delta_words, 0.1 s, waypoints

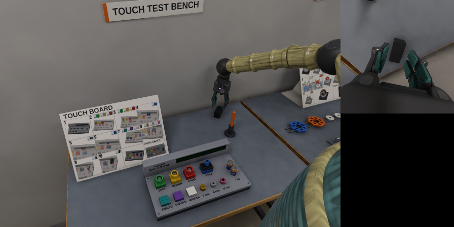R 274 720 1022, 0 100 -1, -88 1 48, 50. Base. Camera 799, -1 61 79, 100 1 0

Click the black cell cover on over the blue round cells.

R right 2 down 31 B500500500
